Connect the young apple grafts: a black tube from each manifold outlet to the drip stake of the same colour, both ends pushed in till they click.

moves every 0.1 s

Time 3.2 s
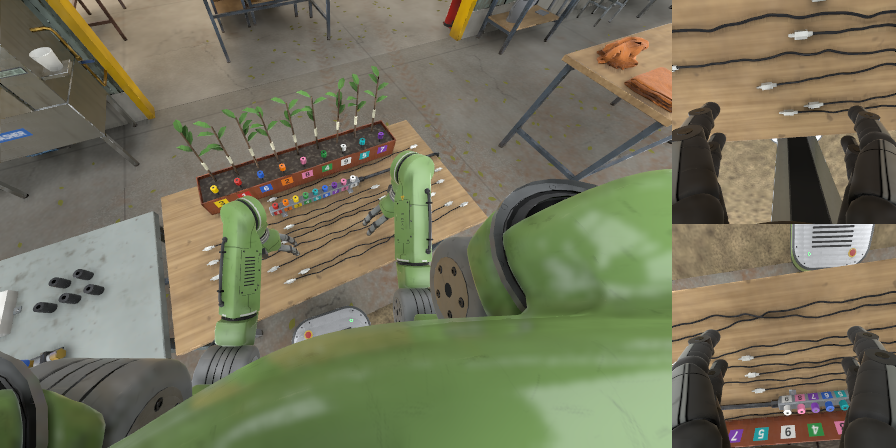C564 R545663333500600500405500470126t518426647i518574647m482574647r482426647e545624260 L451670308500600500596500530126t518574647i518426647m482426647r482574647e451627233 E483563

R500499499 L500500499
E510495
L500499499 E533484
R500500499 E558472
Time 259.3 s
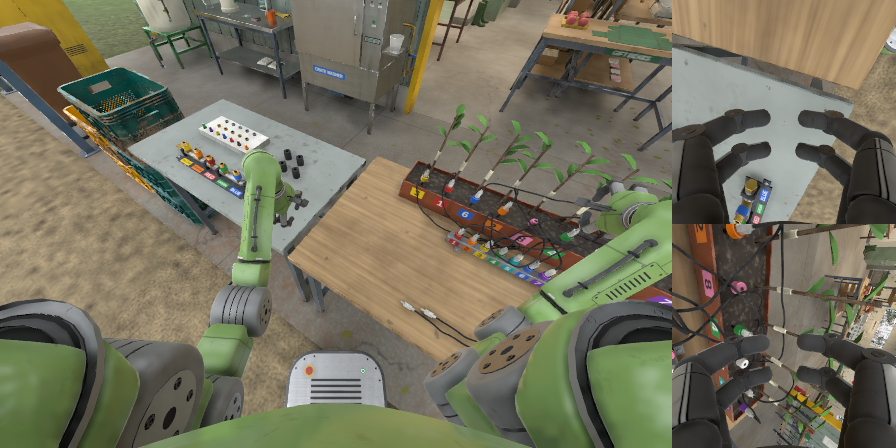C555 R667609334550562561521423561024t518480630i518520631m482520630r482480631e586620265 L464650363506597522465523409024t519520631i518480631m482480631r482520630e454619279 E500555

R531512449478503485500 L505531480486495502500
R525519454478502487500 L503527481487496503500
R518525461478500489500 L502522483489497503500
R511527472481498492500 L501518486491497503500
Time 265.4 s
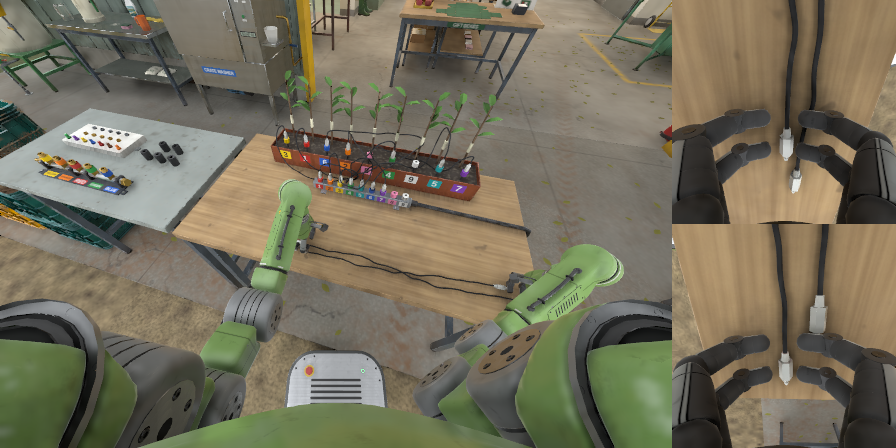C555 R641678301500600500524500597024t518480630i518520631m482520630r482480631e577627260 L474678353500600499472499404024t519520631i518480631m482480631r482520630e459624278 E500555

R497506488500508500500 L501505508501507499500
R496502487500509500500 L502501509501508499500
R496500489500508500500 L502501508500507500500
R497503493 L501504505
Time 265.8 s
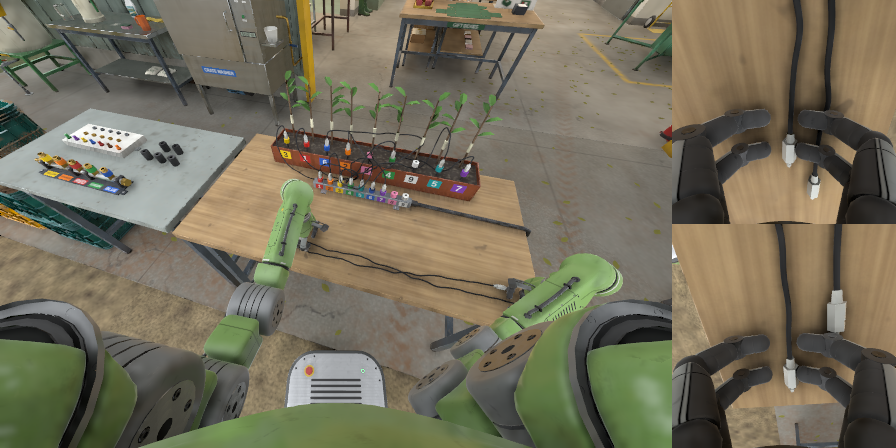C555 R640679296500600500535500594024t518480630i518520631m482520630r482480631e575628257 L475679357500600500462500407024t519520631i518480631m482480631r482520630e460624282 E500555

R499506497 L500507501500502500500
R500508499 L500507499
R500506499 L499506499
R499506499500500500500 L499506499
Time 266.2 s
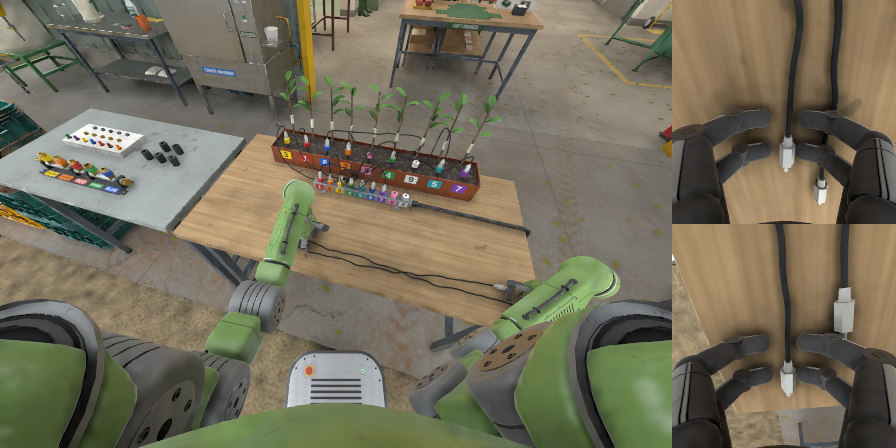C555 R641681296500600500536500593024t518480630i518520630m482520630r482480630e575629257 L475681358500600500461500408024t519520630i518480630m482480630r482520630e460624283 E500555

Rt500503501i500498501m500498501r500502501 Lt500499501i500502501m500502501r500498501
Rt500506501i500496501m500496501r500504501 Lt500497501i500504501m500504501r500496501
Rt500505501
Ri500496501m500495501r500504501 Lt500496501i500504501m500504501r500496501
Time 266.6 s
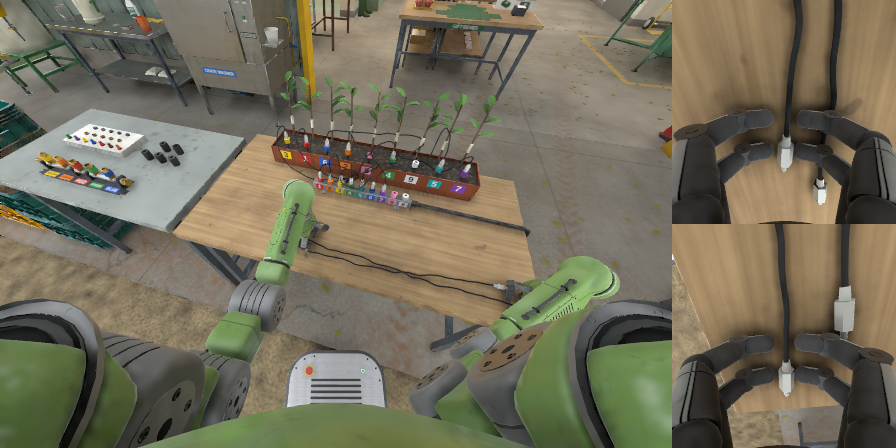C555 R641681296500600500536500593016t518485630i518517630m482517630r482483630e575629258 L475681358500600500460500408019t519518630i518483630m482483630r482517630e460624283 E500555

Rt500502501i500496501m500495501r500504501 Li500505500m500505500r500496500
Ri500496501r500504501 Lt500497500r500495500
R498506500t500502500i500495500m500501500r500500501 Lt500497500i500505500m500505500
Rt500503500i500495500m500501500r500499500 Lt500497501i500504501m500499501r500500501
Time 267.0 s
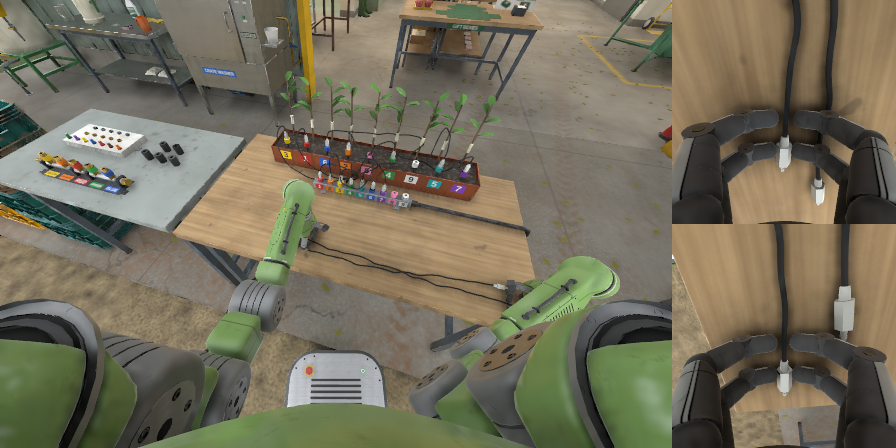C555 R641681296501600500536500593010t518487630i518513630m482515631r482485630e575629258 L475681358500600500460500408012t519515630i518488630m482486630r482515630e460624284 E500555

Rt500503500i500495500 Lt500496501i500504501
Rt500503501i500496501 Li500504500
Rt500503501i500496501 Lt500496500i500505500
Ri500496501 Lt500496500
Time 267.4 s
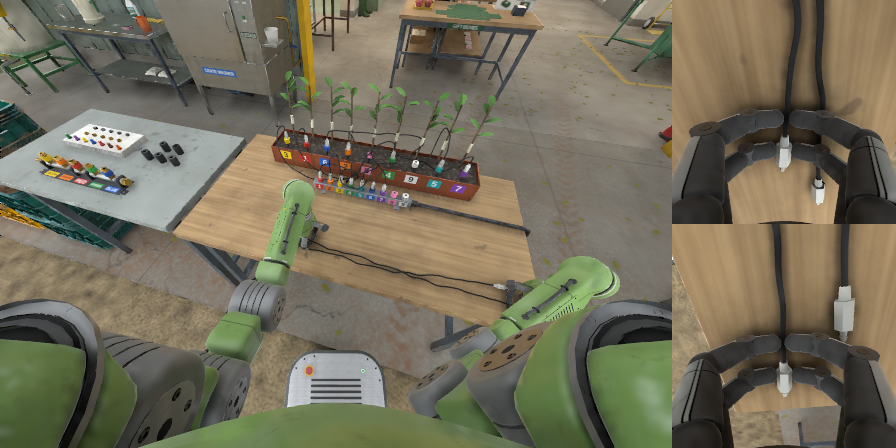C555 R641681297500600500536500593003t518490630i518509630m482515630r482485630e575629258 L475681358500600500460500408003t519512630i518492630m482486630r482515630e460624283 E500555

Rt500503501i500496501 Li500504500
Ri500495501 Lt500496500i500505500
Rt500501500i500499500 Lt500501500
Rt500508494i500485490m500485492r500515492 Lt500496498i500507496m500507497r500493497
Rt500518485i500472476m500471478r500528479 Lt500486490i500521483m500522485r500477485
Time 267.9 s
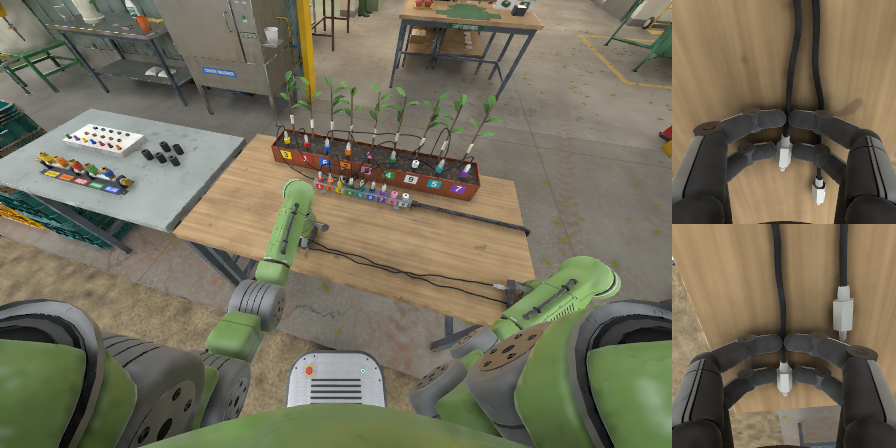C555 R641681296500600501536500593000t518491630i518508630m482514630r482486629e575629258 L475681359500600500461500408001t519511630i518494630m482486630r482515630e460624283 E500555

Rt500524478i500465464m500465467r500535468 Lt500477482i500531470m500533472r500467472
R498503499t500523481i500466467m500467470r500534470 L500504498t500475479i500533465m500534468r500465468
R498497499i500466468m500469475r500534471 L500497498t500476480i500532467m500533470r500466470
R498489499500500500500t499522482i500465468m500468474r500535471 L500490499t499477482i500532468m500533471r500467472
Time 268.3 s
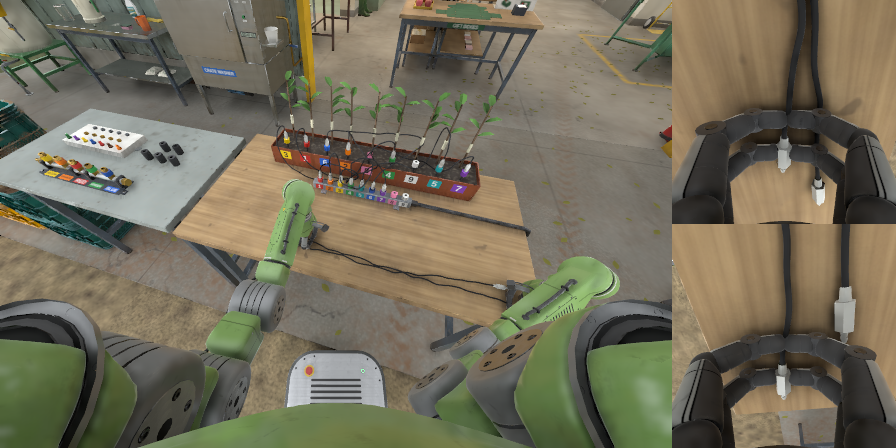C555 R640681296500600500536500593000t519495628i518507629m482511627r482487628e575629257 L475681358500600499461499408000t520509628i518495627m482488627r482512627e460624283 E500555

R499482500t499523481i500463466m500466473r500536470e501497500 L500484499t499477483i500532470m500533473r500467473
R499480499t498523480i500462465m500465472r500537470e502497502 L499481499t499477484
R499487498t498524479i500462463r500537468 L499487498t499477482i500532469
Ri500461462m500464469 Lt499477481i500533467m500533472
